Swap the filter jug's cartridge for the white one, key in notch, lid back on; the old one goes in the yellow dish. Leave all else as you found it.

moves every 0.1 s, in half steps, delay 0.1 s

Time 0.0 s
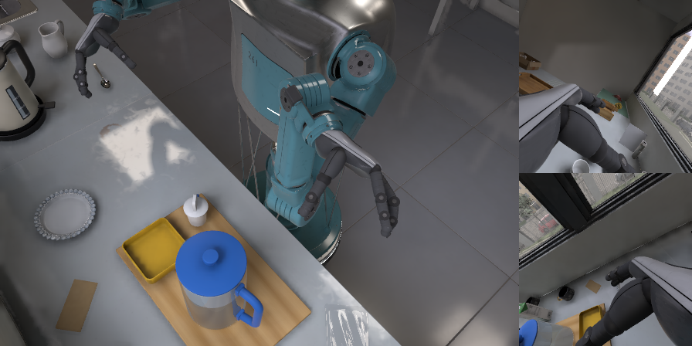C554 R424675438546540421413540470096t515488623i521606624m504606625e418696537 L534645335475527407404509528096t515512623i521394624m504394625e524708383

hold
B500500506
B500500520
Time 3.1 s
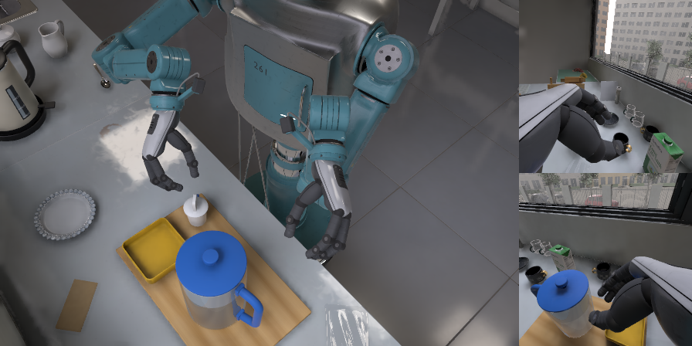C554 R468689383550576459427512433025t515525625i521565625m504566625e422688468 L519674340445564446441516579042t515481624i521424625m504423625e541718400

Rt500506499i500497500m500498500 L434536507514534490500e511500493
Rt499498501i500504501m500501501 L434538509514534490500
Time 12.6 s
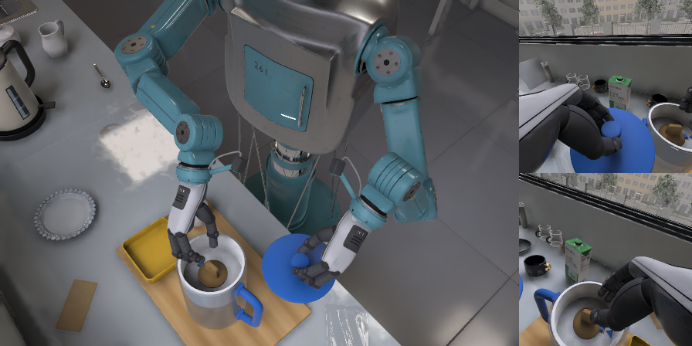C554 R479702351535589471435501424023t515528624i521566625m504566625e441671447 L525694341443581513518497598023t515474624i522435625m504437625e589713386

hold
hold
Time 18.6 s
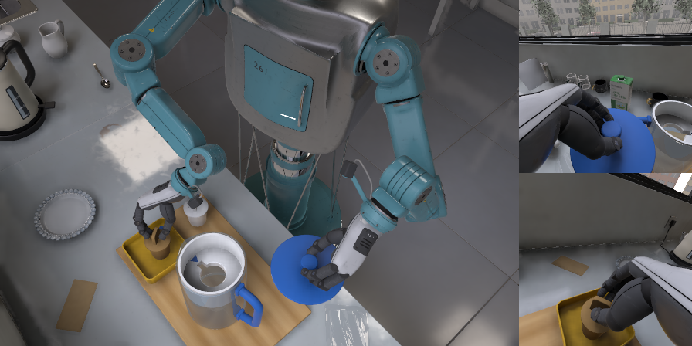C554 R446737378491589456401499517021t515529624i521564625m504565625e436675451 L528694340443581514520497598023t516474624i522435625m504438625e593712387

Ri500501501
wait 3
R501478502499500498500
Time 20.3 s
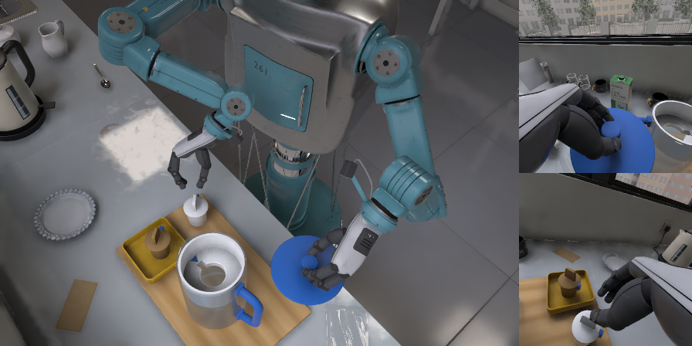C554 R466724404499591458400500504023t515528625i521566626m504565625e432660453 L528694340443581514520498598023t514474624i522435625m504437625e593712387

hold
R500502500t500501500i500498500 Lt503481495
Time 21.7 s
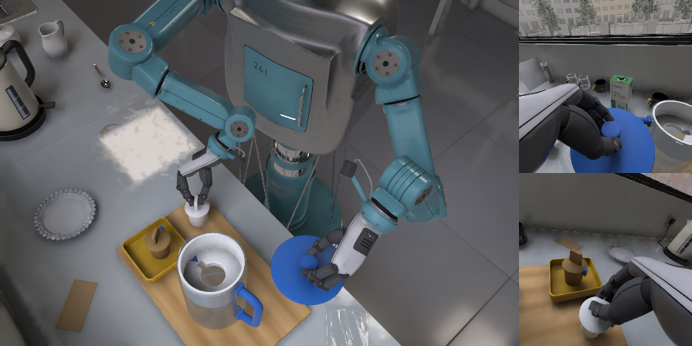C554 R468738401498591458400500504005t515535625i521554626m504556626e435669450 L528694340443581514520497598023t515474624i522435625m504437625e593712387

R500496500t502518493i499489495m500495497
R499476498m500494497 Lt504481495i498513496m500505498
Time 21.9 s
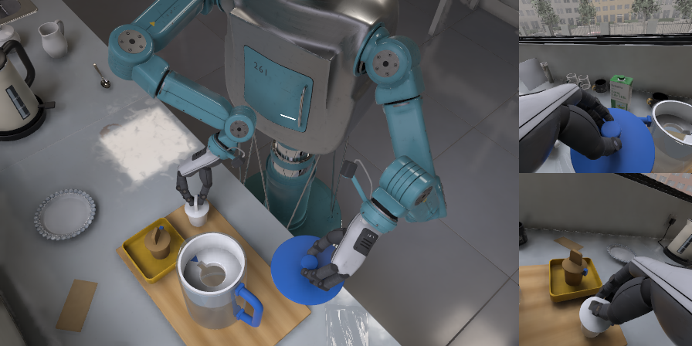C554 R468738401498591458400500504004t515537625i521554626m504556626e435669450 L528694340443581514520497598023t515474624i522435625m504437625e593712387

R500450494500496500500t502517494i499488495
R504424482500486500500
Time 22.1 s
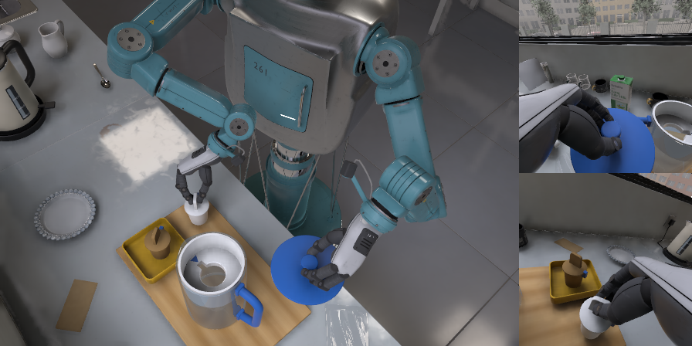C554 R468734401499591458400500504003t515537624i521554626m504556625e435668450 L528694340443581514520497598023t516474624i521435625m504438625e593713387

R506408469500478500500
R509402463500472500500
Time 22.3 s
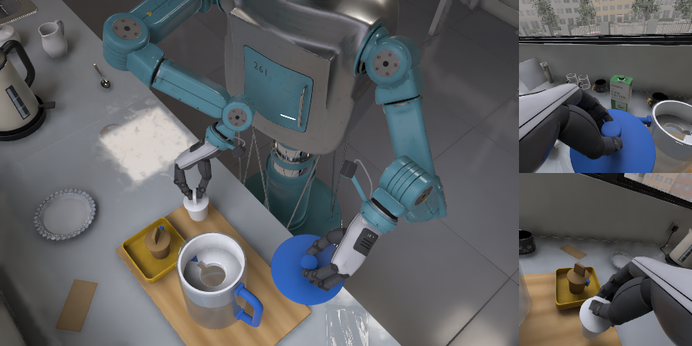C554 R468726399501591458400500498003t515537624i521554626m504556625e434662451 L528694340443581514520497598023t516474624i520435625m504438625e593713387

R508400461500470500500
R508400461500470500500
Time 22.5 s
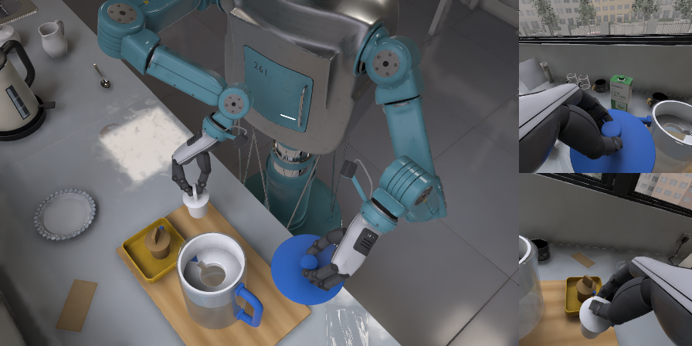C554 R469715395506591458401500487003t515537624i521554626m504556625e433655452 L528694340443581514520497598023t517474625i520435625m504438625e593713387

R508400459500470500500
R509402456500470500500 Lt501481494m501504498
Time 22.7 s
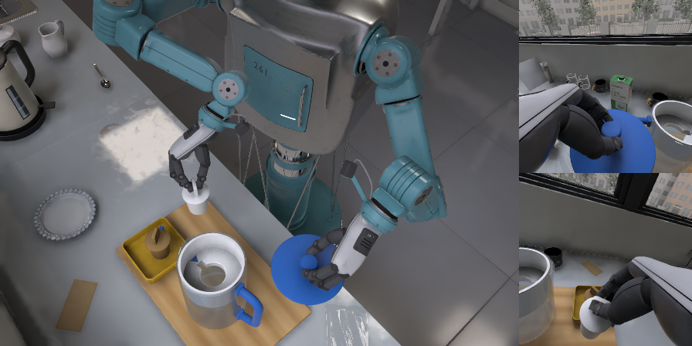C554 R470704390510591459403500476003t515537624i521554626m504556625e432649454 L528694340443581514520497598023t517474625i520435625m504438625e593713387

R512406451498468501500
R515422440498466499500
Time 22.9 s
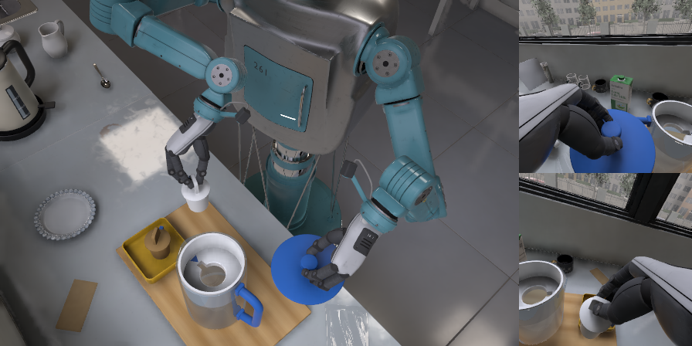C554 R472694385514591461406500465003t515537624i521554626m504556625e431643456 L528694340443581514520497598023t516474624i520435625m504438625e593713387

R517442425499464498500
R520468410500464500500
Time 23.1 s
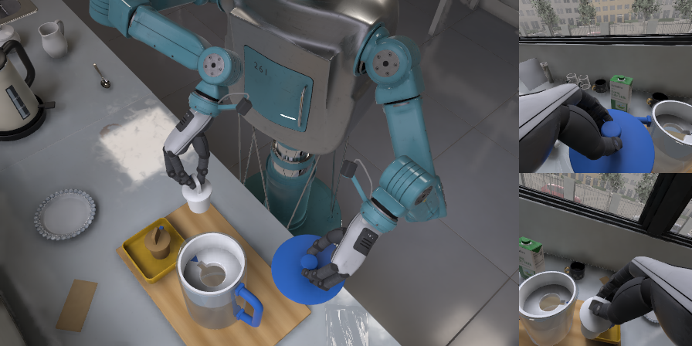C554 R474686379520591463411500454003t515537624i521554626m504556625e432640457 L528694340443581514520498598023t516474624i520435625m504438625e593713387

R523488401498462501500
R525500398498462499500
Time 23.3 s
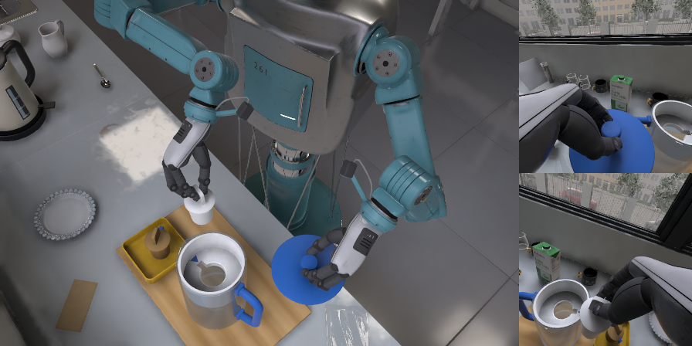C554 R476683369524591467419501442003t515537624i521554626m504556625e434640455 L528694340443581514520497598023t516474624i520435625m504438625e593712387

R524504403498466499500
R519504423498474501500
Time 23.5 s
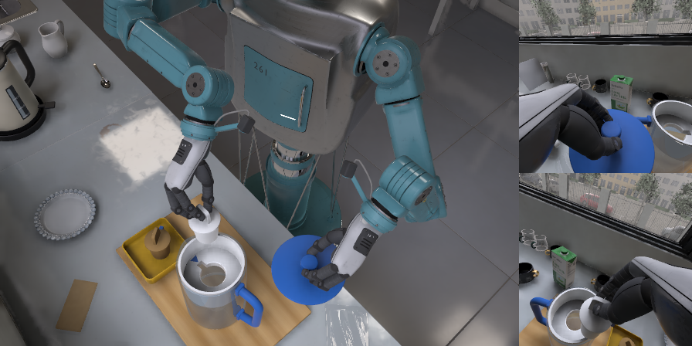C554 R479683358529591470427501431003t515537624i521554626m504556625e439643451 L528694340443581514520497598023t516474624i520435625m504438625e593712387

R513504447498482501500
R507504473498490501500
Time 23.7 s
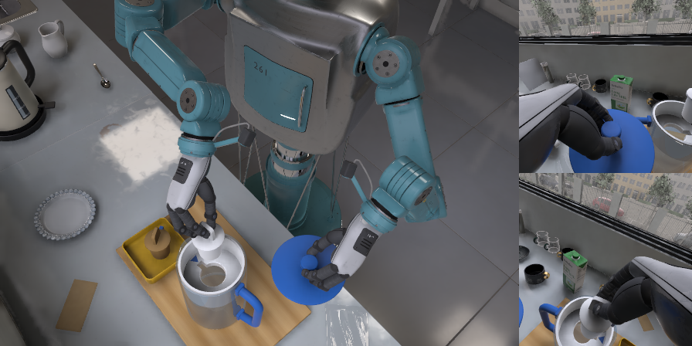C554 R481684351532591473434501425003t515537624i521554626m504556625e444646447 L528694340443581514520497598023t516474624i520435625m504438625e593712387

R504502491
hold
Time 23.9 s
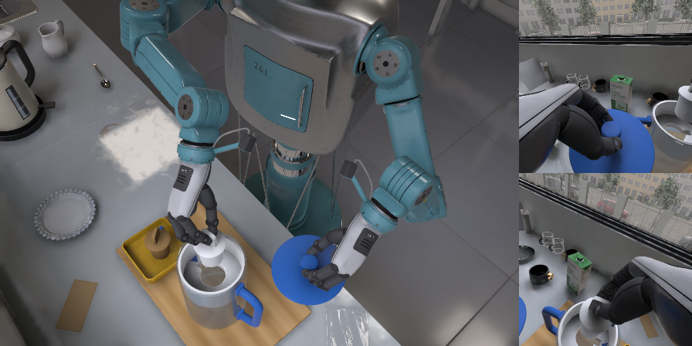C554 R481684349532591474436500423003t515537624i521554626m504556625e447647445 L528694340443581514520497598023t516474624i520435625m504438625e593712387

hold
R500522500500502500500 Lt501481495
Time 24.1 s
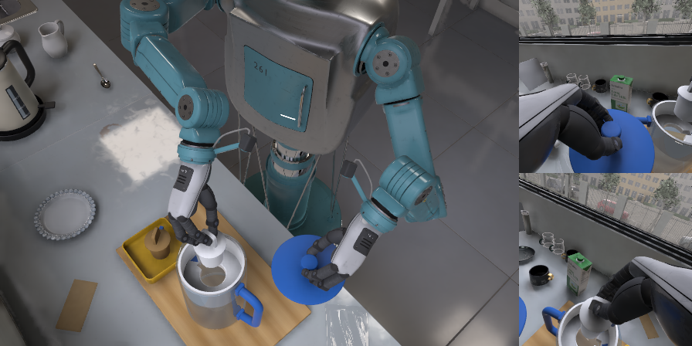C554 R482684348532591473436500423003t515537624i521554626m504556625e447647445 L528694340443581514520497598023t516474624i520435625m504438625e593712387

R500544500500504500500
R499562498500506500500
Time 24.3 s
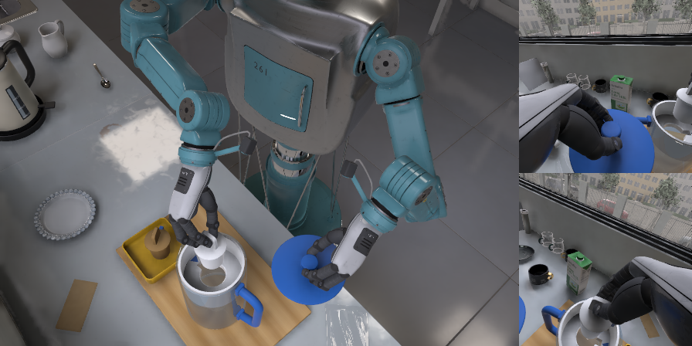C554 R482687348532591473435500424003t515537624i521554626m504556625e447648445 L528694340443581514520497598023t516474624i520435625m504437625e593712387

R498570499498506501500e495542495
R500570500498504501500e495552495
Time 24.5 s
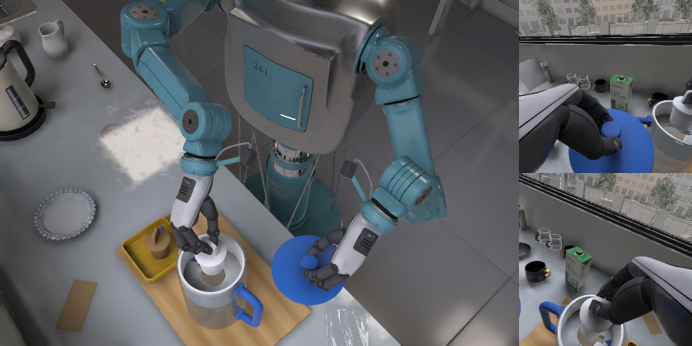C554 R481694348531591472434500425003t515537624i521554626m504556625e447651445 L528694340443581514520497598023t515474624i520435625m504437625e593712387

R500564500500502500500e497546497
R501560502
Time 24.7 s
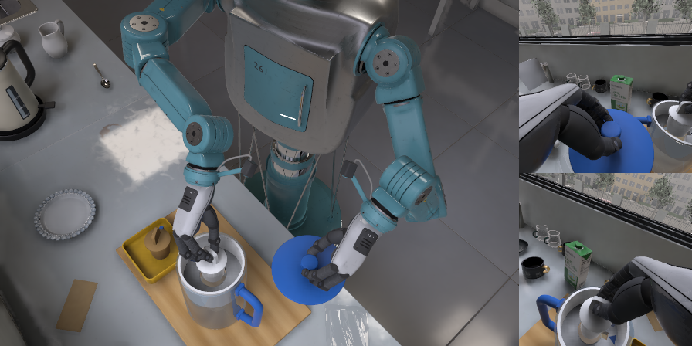C554 R481701348531591471433499426003t515537624i521554626m504556625e446656444 L528694340443581514520497598023t515474624i520435625m504437625e593712387

R501558502e499540498
R500546500e500544500
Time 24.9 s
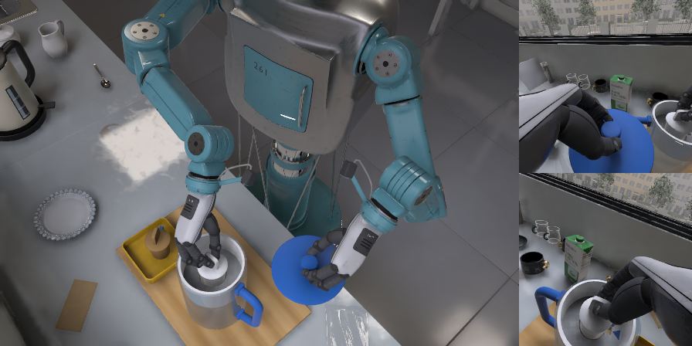C554 R481708348531591472433500426003t515537624i521554626m504556625e446660444 L528694340443581514520497598023t515474624i520435625m504437625e593713387

R500534500
R500528500
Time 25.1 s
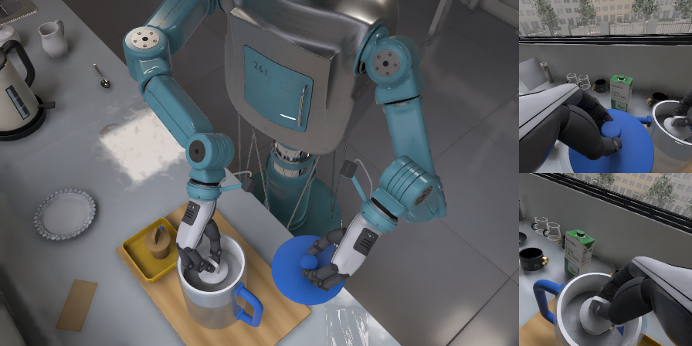C554 R481712348531591472433500426003t515537624i521554626m504556625e446665444 L528694340443581514520497598023t515474624i520435625m504437625e593712387

R500524500t502513496i500491497m500496499
R500514500t501504499i500497499m500499500
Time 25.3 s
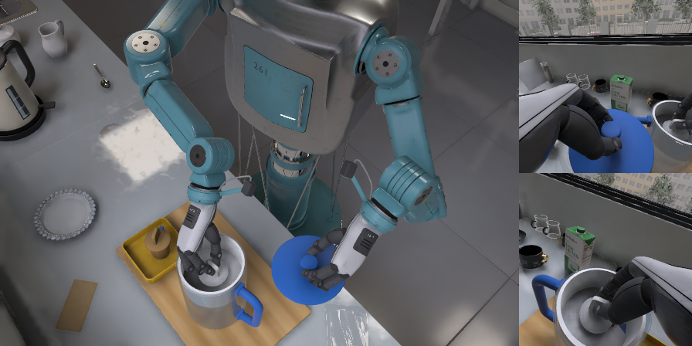C554 R481715348531591472433500426003t515537624i521554626m504556625e446667444 L528694340443581514520497598023t515474624i520435625m504437625e593713387

Rt500499500i500501500m500501500
Rt500499500i499501500
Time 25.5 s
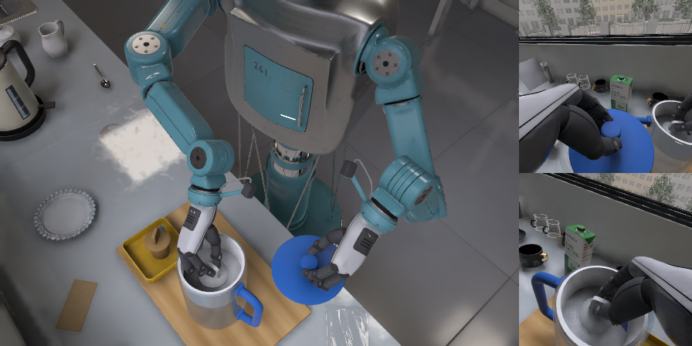C554 R481716348531591471433499426005t515536625i521555626m504557626e446668444 L528694340443581514520498598023t515474624i520435625m504437625e593713387

Rt500498500i499502500m500502500
Rt500498500i500502500m500503500
Rt500495500i500508500m500506500
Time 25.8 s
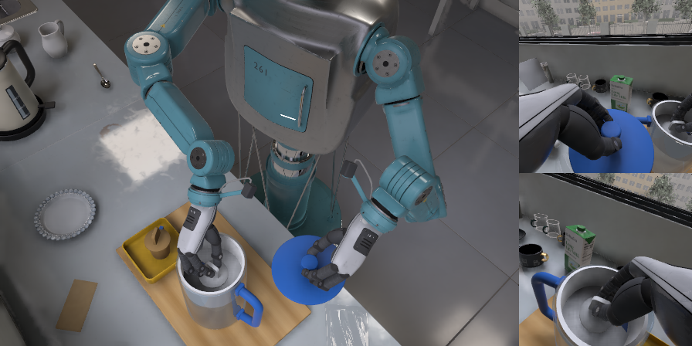C554 R481716348531591471433500426008t515535625i520557626m504558626e446668444 L528694340443581514520497598023t515474624i520435625m504437625e593713387

Rt500494500m500506500
Rt500496500
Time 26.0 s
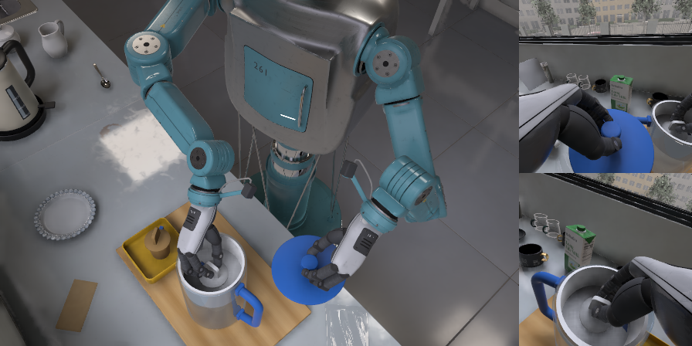C554 R481716348531591471433500426013t515532625i521560626m504561626e446668444 L528694340443581514520497598023t515474624i520435625m504437625e593713387

hold
hold
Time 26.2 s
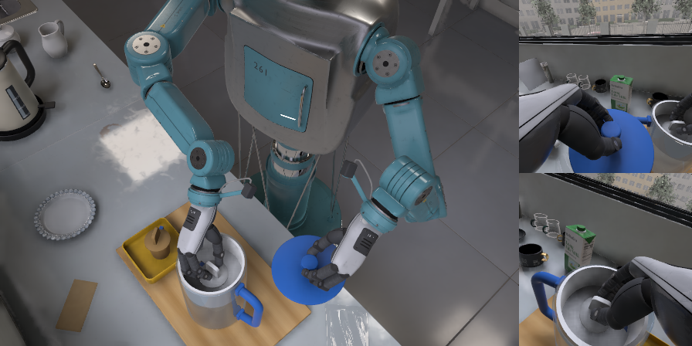C554 R481716348531591471433500426020t515529625i520564626m504564626e446668444 L528694340443581514520497598023t515474624i520435625m504437625e593713387

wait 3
R500478500
R498452501 L496500501
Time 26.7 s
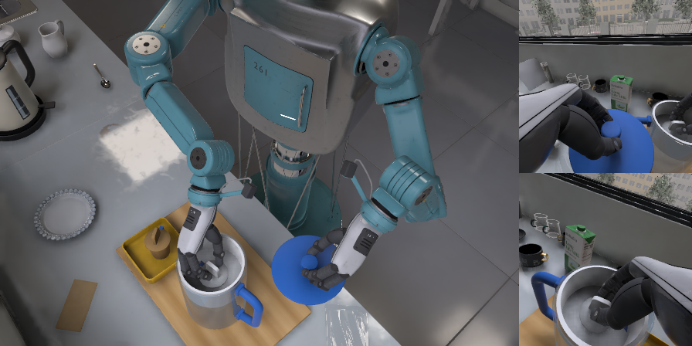C554 R481716348531591471433500426020t515529625i520564626m504564626e446668444 L528694340443581514520497598023t515474624i520435625m504437625e593713387

R497426503497500497500 L476500504500494500500
R490416509496502493500t500499500i501501500m500501500 L449502509501490502500
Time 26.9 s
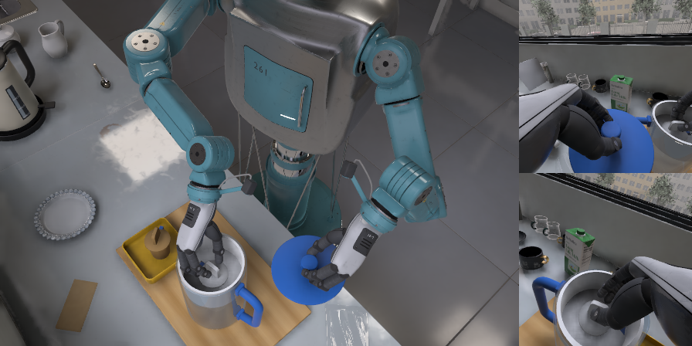C554 R481711348531591471433499426020t515529625i520564626m504564626e446666444 L527694340443581514520497598023t515474624i520435625m504437625e593713387

R464430528494502491500t500493500i501507500m500507500 L422502517501484504500
R436454548492500492500t500488500i500512500m500512500 L404502519502480506500
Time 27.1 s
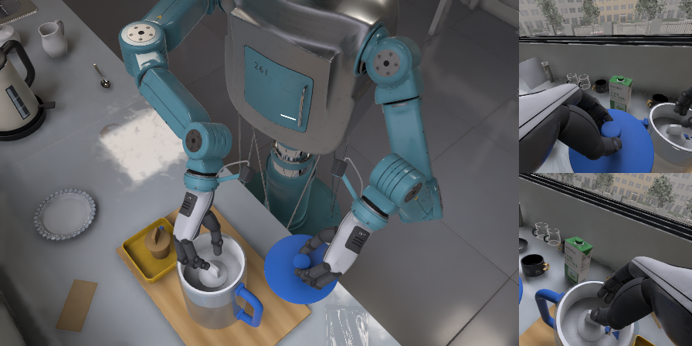C554 R481702349533589470432500426020t515529625i521564626m504564626e444661445 L522694341442581512517497599023t515474624i520435625m504437625e590713386

R420470558491500490500t500483500i500516500m500515500 L392502522502478506500
R417478561493500489500t500485499i500514499m500514499 L392504520502480506500
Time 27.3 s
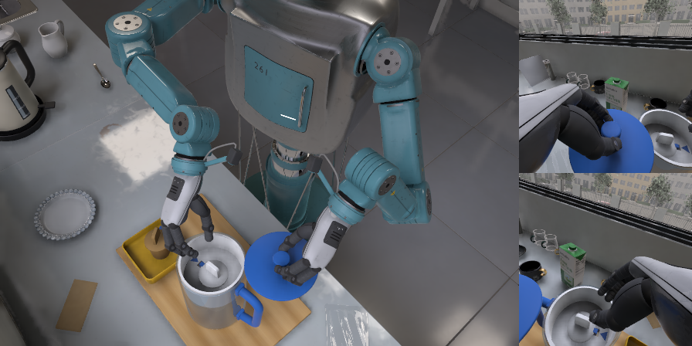C554 R474697354535588467432499427031t515524625i521570626m504570626e435659450 L512694343440579508510497599023t515474624i520435625m504437625e583713385

R419482563494500491500 L395510519502482506500
R421482562494500491500t500495500m500505500 L402516520501484504500
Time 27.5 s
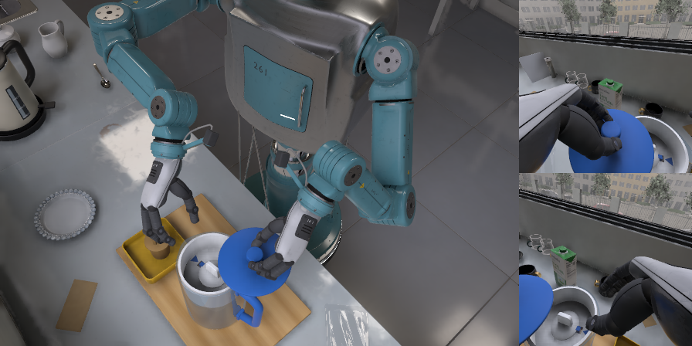C554 R465694360538585464432500427051t515514625i521580626m504579626e425660458 L500695345438578504502496600023t515474624i520435625m504437625e573714384

R421484560494502491500 L424518516
R424484557494502491500 L449518509499496502500
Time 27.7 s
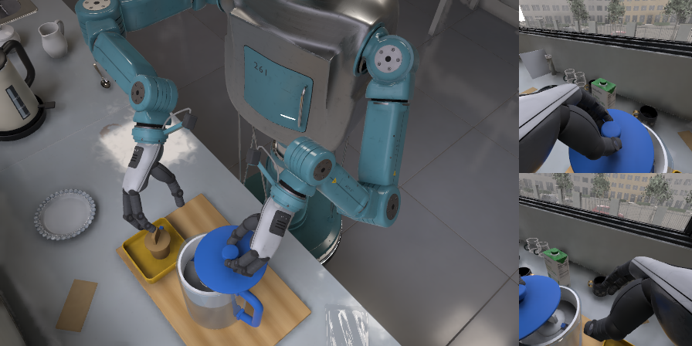C554 R457692367541583461432500427059t515510624i521584625m504584625e417660467 L490697346437577501496496600023t515474624i520435625m504437625e565714385

R441486544494500493500 L476512504
R460492529
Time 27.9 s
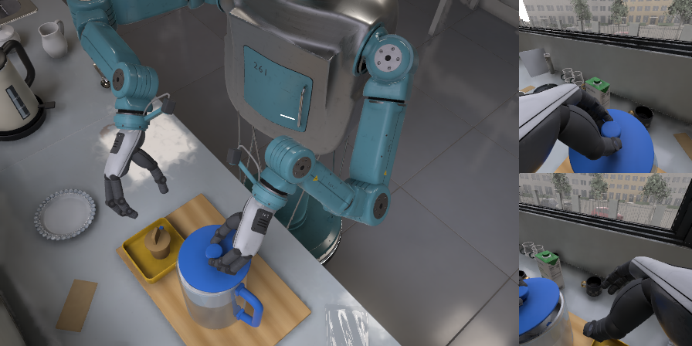C554 R449690373543580459431500428060t515509625i521584625m504584626e412661475 L483698348436577500494496600023t515474624i520435625m504437625e561714387

R479496514499500498500
hold
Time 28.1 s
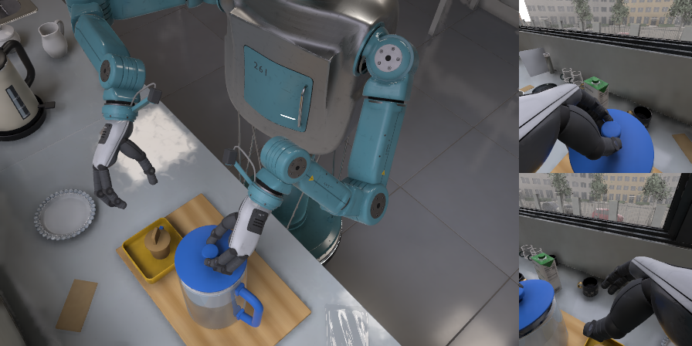C554 R444689376544579458431500428060t515509625i521584625m504584626e409661481 L483699348436577499494496600023t515474624i520435625m504437625e560715387

hold
hold
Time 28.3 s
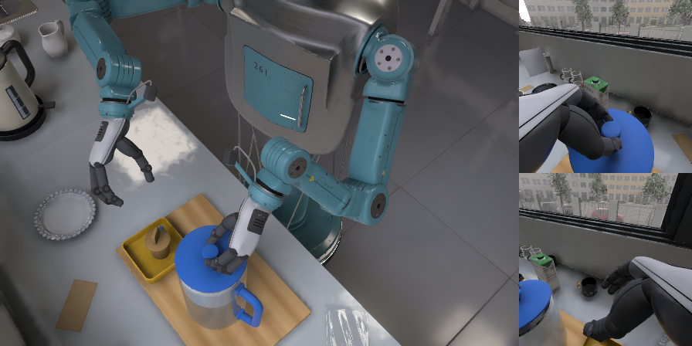C554 R443689377545579458431500428060t515509625i521584625m504584626e409662481 L483699348436577499494496600023t515474624i520435625m504437625e560715387

L498510501499500496500
L497520503496500493500
L499526502
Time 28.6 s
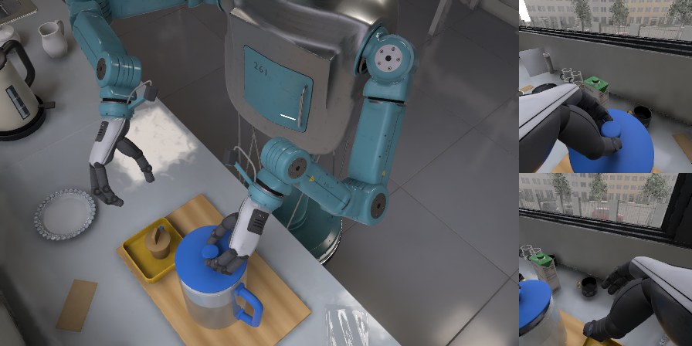C554 R443689377545579458431500428060t515509625i521584625m504584626e409661481 L483700348437577499494496600023t515474624i520435625m504437625e560715387

L501524502t501486496i500510497m500503499
L500516500t500495499i500503499m500501500
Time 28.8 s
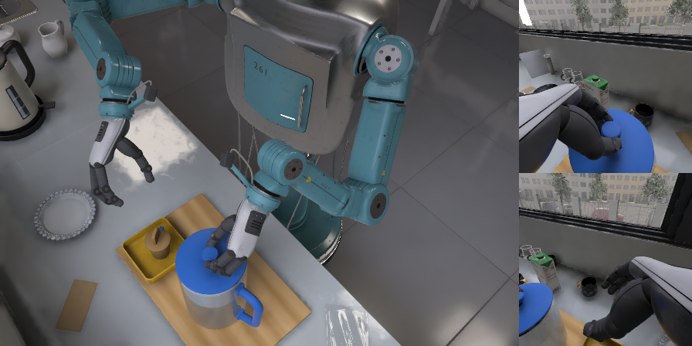C554 R443689377545579458431500428060t515509625i521584625m504584626e409661481 L482703348438579498494498600023t515474624i520435625m504437625e561716388

Lt500501500i500499500m500499500
Lt500501500i500499500
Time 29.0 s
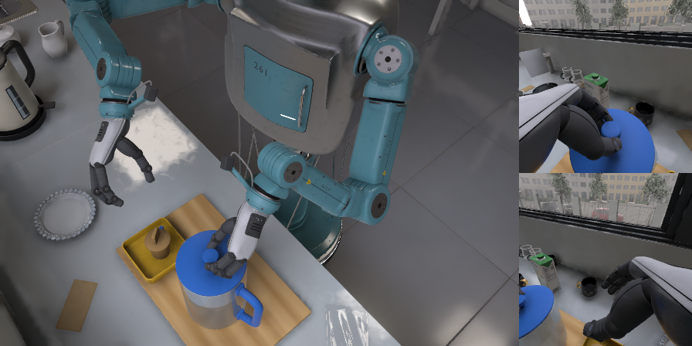C554 R443689377545579458431500428060t515509625i521584625m504584626e409661481 L482704348438578498494498600024t515475624i520435625m504437625e562717389

Lt500502500i500498500m500498500
Lt500502500i500498500m500497500
Lt500505500i500494500m500491500
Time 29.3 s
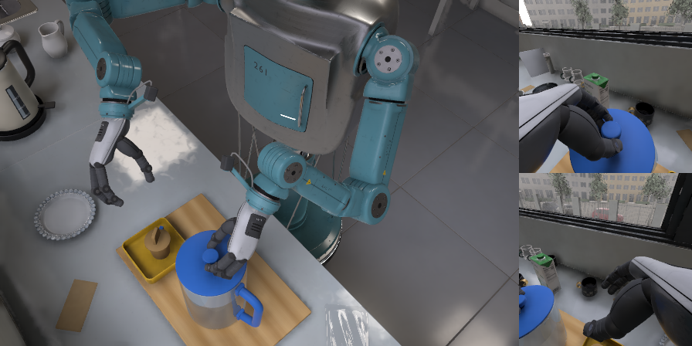C554 R443689377545579458431500428060t515509625i521584625m504584626e409661481 L482704348438579498494498600028t515477624i520433626m504437625e562717389

Lt500505500m500488501
Lt500502500m500488501
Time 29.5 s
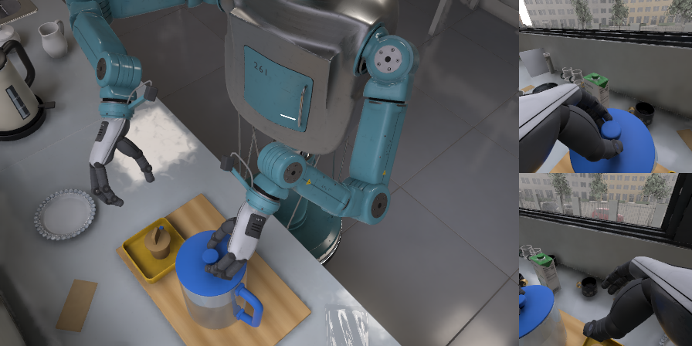C554 R443689377545579458431500428060t515509625i521584625m504584626e409661481 L482704348438579498494498600033t515479624i520430626m504433624e562717389

Lm500491501
Li501499500m499493501
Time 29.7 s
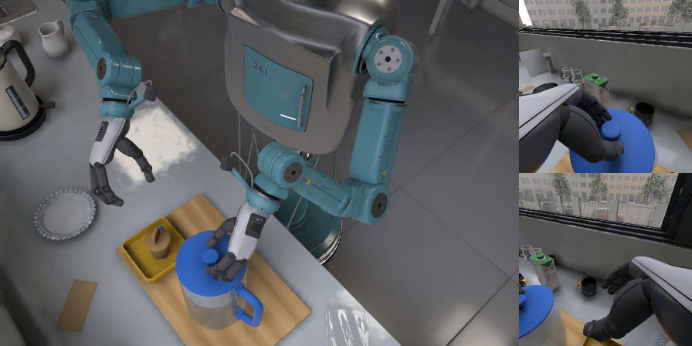C554 R443689377545579458431500428060t515509625i521584625m504584626e409661481 L482704348438579498494498600039t515481624i520427626m505426625e562717389

R500500500 Lt500499500
Lm499497501
Lm499498501
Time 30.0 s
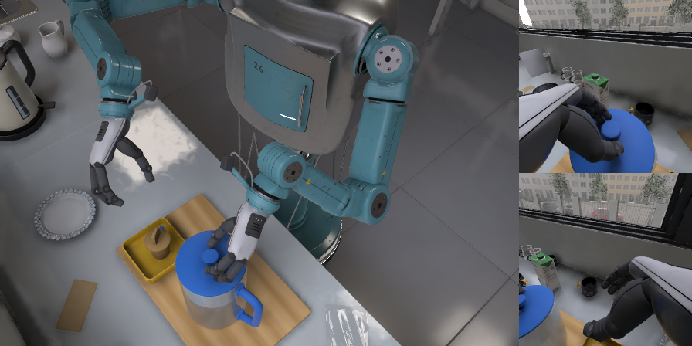C554 R443689377545579458431500428060t515509625i521584625m504584626e409661481 L482704348438579498494498600040t515480624i521426626m504423625e562717389

Lm500499501
L502500499t500504500i500497500m500496501
L506484500t500509500i500491500m500489501
L517466502t500510500i500490500m499486500
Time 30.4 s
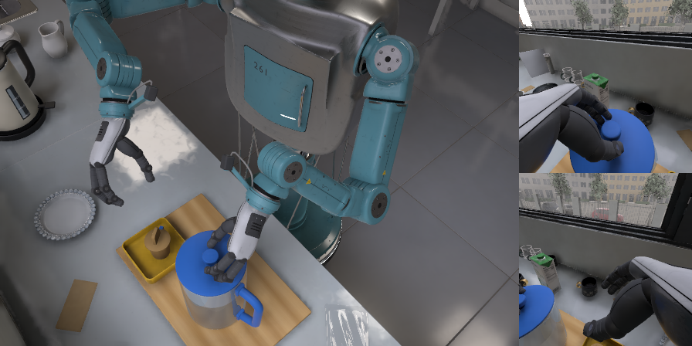C554 R443689377545579458431500428060t515509625i521584625m504584626e409661481 L482704348438579498494498600041t515480624i521426626m504423625e562717389

L537452513m500493500
L556448524t500504500m500500499
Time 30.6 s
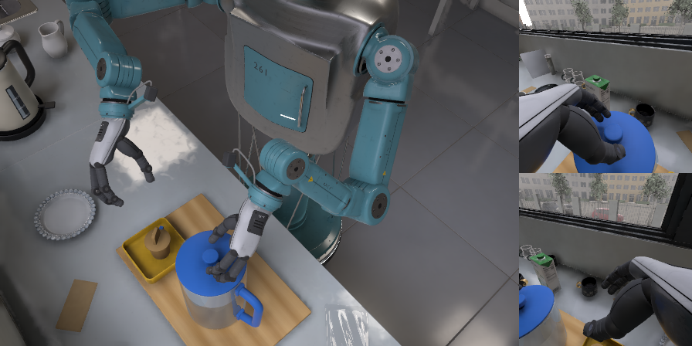C554 R443689377545579458431500428060t515509625i521584625m504584626e409661481 L484701348438579498494498600055t515487624i521419626m504414626e562716387

L570452531m500504500
L576458536e535488484
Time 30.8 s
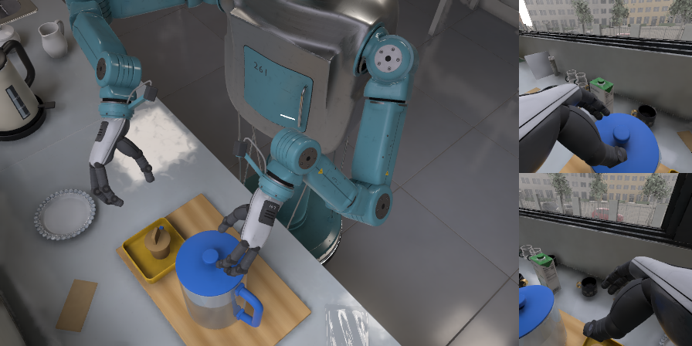C554 R443689377545579458431500428060t515509625i521584625m504584626e409661481 L490695351438578498494498600061t515490624i521416626m504412626e563714386

L576464538m500502500e555476475
L573466534e577458463
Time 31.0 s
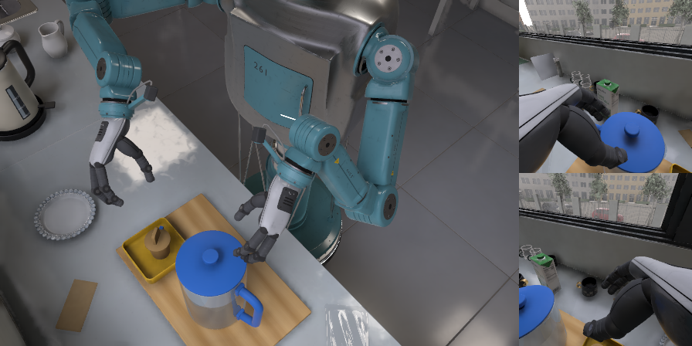C554 R443689377545579458431500428060t515509625i521584625m504584626e409661481 L498691355438578497494498600060t515491624i521416626m504415626e567714385

L559472526e574454466
L538482519e554462477
